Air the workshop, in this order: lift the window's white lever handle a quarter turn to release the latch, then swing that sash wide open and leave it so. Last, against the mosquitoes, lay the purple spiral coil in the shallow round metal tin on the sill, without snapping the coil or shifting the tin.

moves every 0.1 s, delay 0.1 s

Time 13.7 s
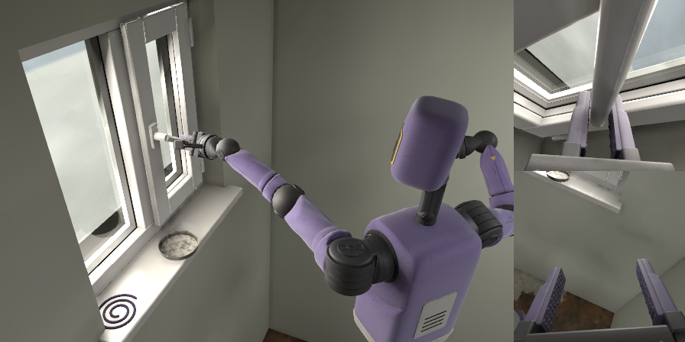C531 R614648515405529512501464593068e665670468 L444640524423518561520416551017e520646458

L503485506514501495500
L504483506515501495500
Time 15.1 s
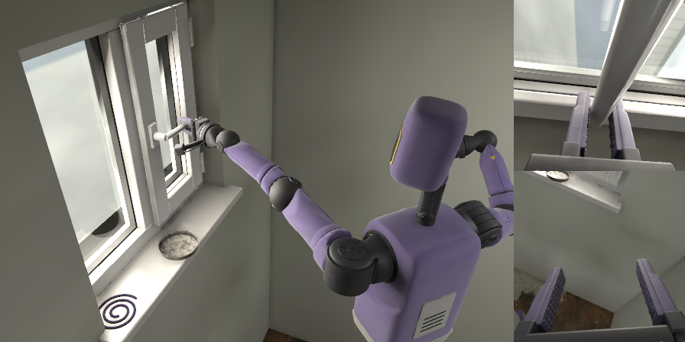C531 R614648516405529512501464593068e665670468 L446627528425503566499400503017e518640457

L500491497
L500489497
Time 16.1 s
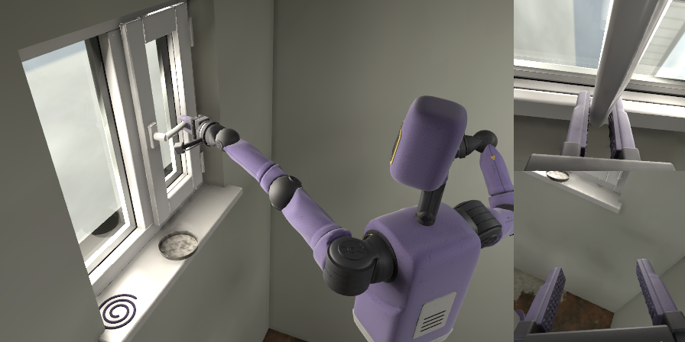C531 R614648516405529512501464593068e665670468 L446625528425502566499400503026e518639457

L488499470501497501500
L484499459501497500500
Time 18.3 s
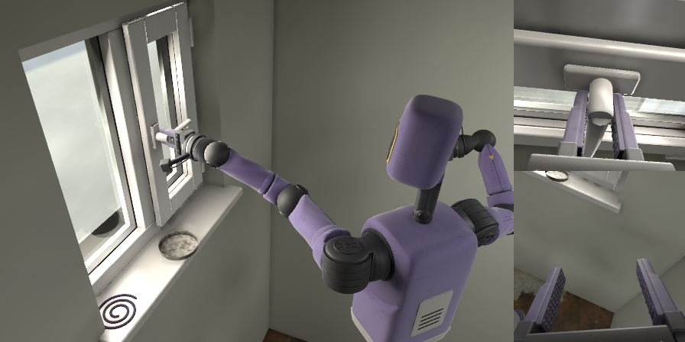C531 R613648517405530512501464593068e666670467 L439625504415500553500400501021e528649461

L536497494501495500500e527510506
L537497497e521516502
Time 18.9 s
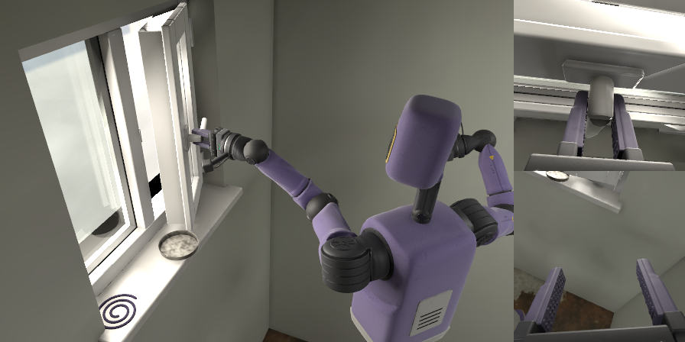C531 R613648516405530512501464593068e666670467 L462624504412500547500400499021e545659463

L536497511e499516496
L534497514499500500500e499510497
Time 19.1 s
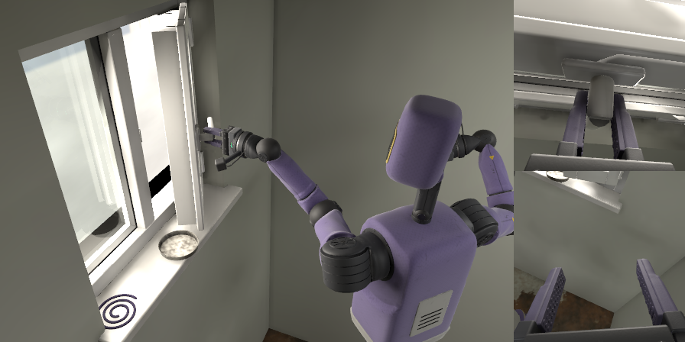C531 R613648516405530512501464593068e666670467 L469624506411500546500400499021e546663461

L533497517e500503499
L532497520e498500500
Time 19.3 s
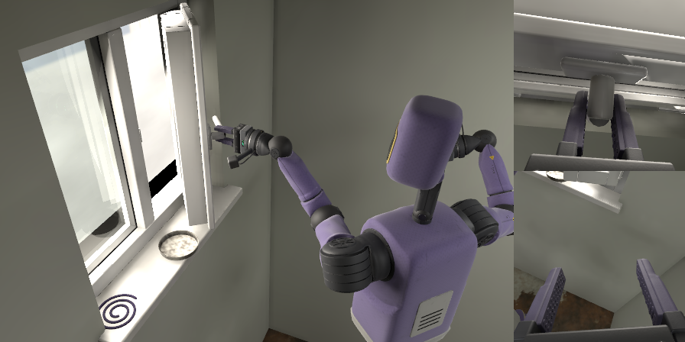C531 R613648516405530512501464593068e666670467 L476624509411500545500400500021e547665461

L531497522500501500500e495498501
L529497525500500500500e492494502
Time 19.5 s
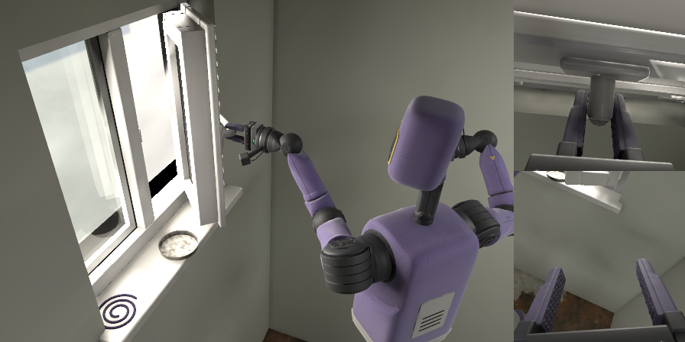C531 R613648515405530512501464593068e666670467 L483624513410500545500400500021e547666461

L527497527e490490503
L524497528500500501500e489485504
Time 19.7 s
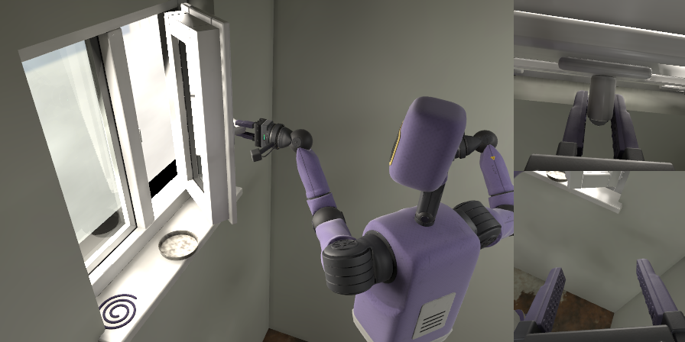C531 R614648515405529512501464593068e665670468 L490624518410500544500400500021e545664461

L521497529e490479506
L518497531499501500500e492472506
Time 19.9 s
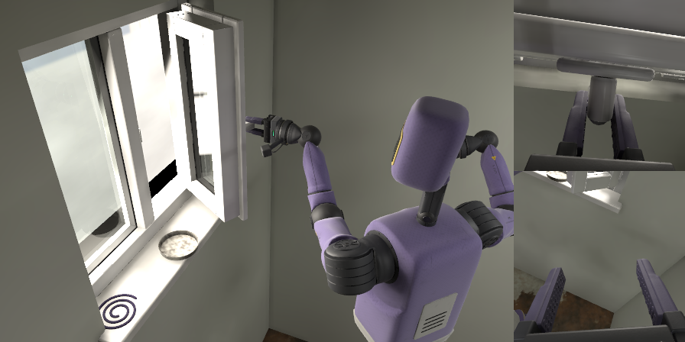C531 R614648516405529512501464593068e665670468 L495624524410499543501400499021e544661462

L515497532499500499500e495460505
L509497525500500500500
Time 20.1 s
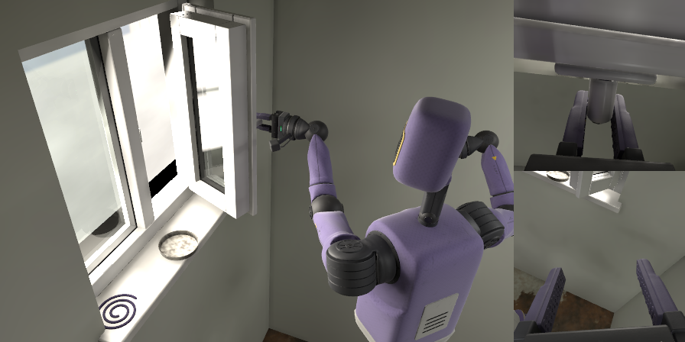C531 R615648516405529512501464593068e665670468 L500625531409500542500400500021e543653463

L501497514
R496499498 L497497506
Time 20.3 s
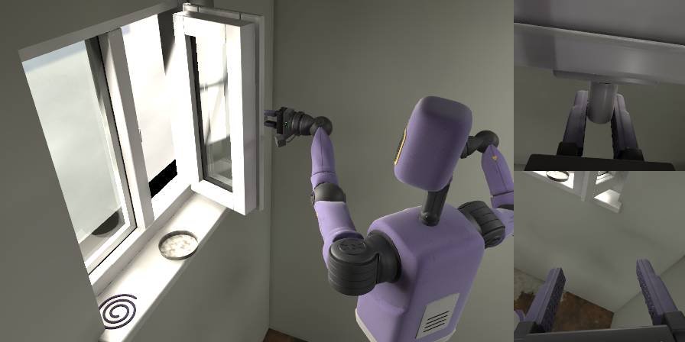C531 R615648516405529512501464593068e665670468 L502624535409500542500400500021e543647464

hold
hold
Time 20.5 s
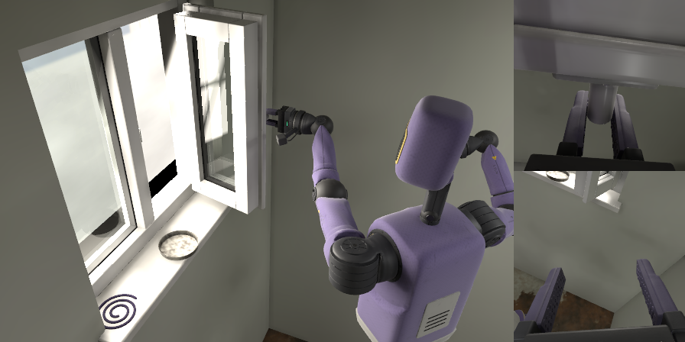C531 R615648516405529512501464593068e665670468 L503624536409500542500400500021e543646464

hold
hold
L492497497500500500517
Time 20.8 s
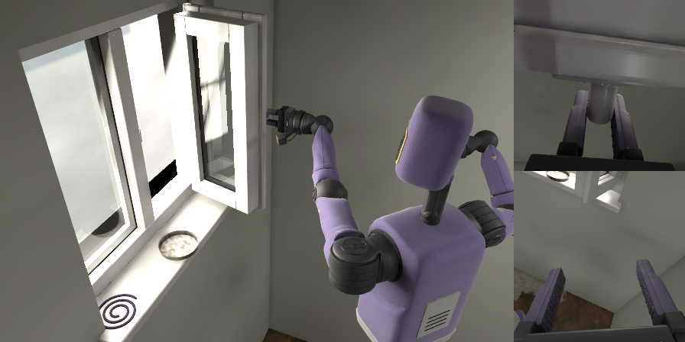C531 R614648516405529512501464593068e665670468 L503624536409500542500400500020e543647464

hold
hold
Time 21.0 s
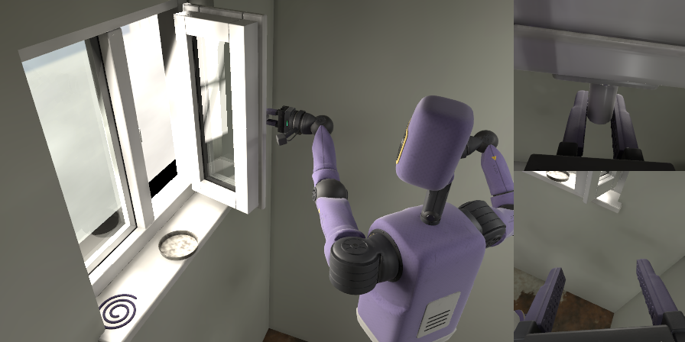C531 R614648516405529512501464593068e665670468 L502624536409500542500400500028e543645464

hold
L510498493
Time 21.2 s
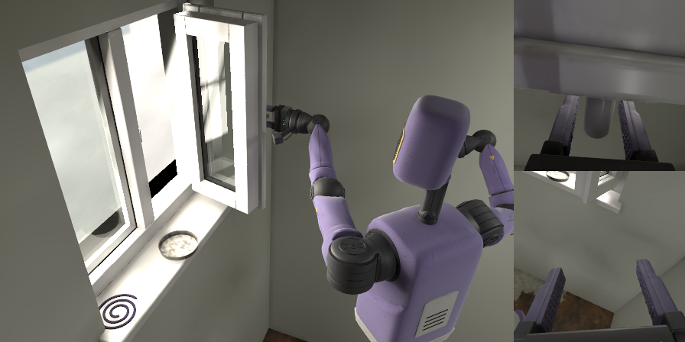C531 R612648517405530512500464593068e665670468 L499624537409500542500400500037e543645464

R506499495 L520498488
L528498484501500501500e508514499
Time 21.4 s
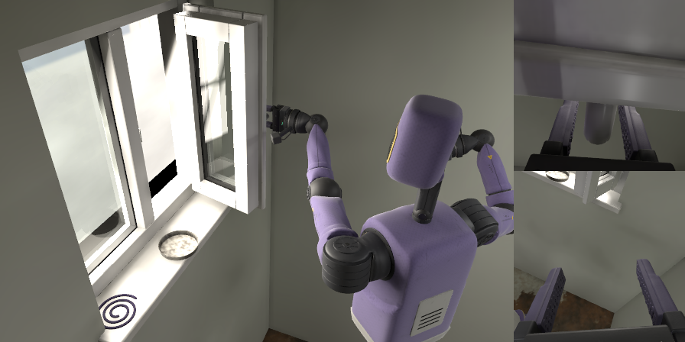C531 R613648517405530512501464593068e666670467 L501624536409500542500400500037e545648464

R500500496 L532499482501500503500e506515500
L530499480501498507500e503515499
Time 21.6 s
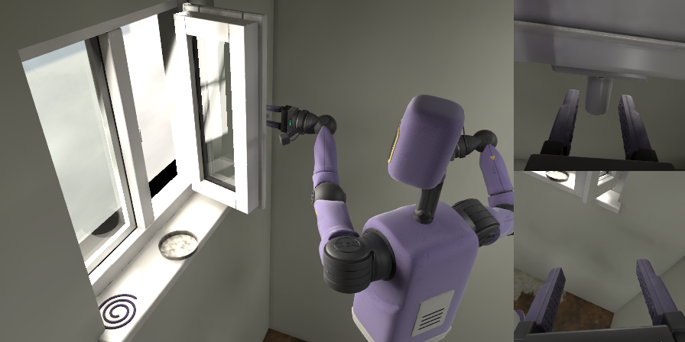C531 R615648516405529512501464593068e666670467 L509623534409499542501400500037e547653464

L523496477502496512500e497516498
R497499498 L518494470500493515500e492515498
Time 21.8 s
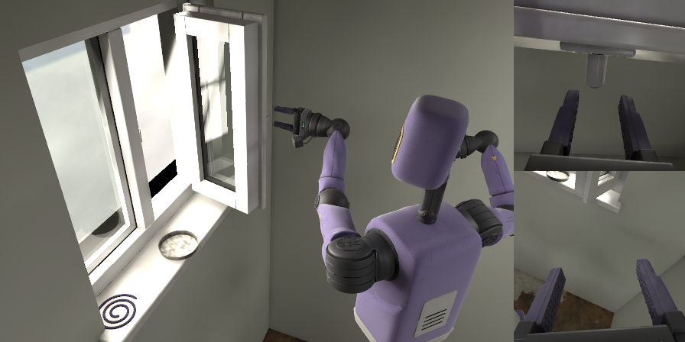C531 R614648516405529512501464593068e665670467 L517623530409492541508400499037e546657463

L515492462497489514500e493513497
L511490454495486510500e496510497
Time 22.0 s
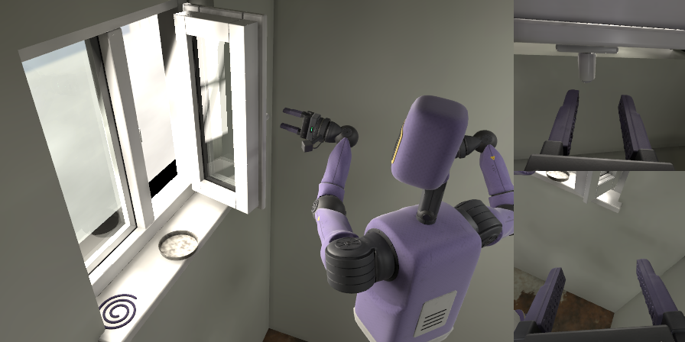C531 R614648516405530512501464593068e666670468 L521622523408482536519402500037e544661462

L505489450493484506500
L499489449491484502500
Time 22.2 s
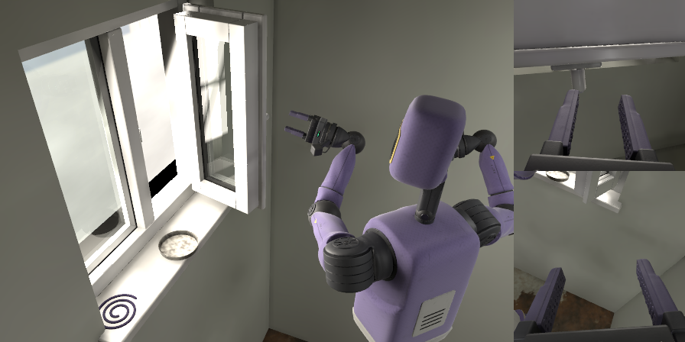C531 R614648516405530512501464593068e666670467 L523620513406478527525403507037e543664461

L493490449489484499500
L487491450488485497500
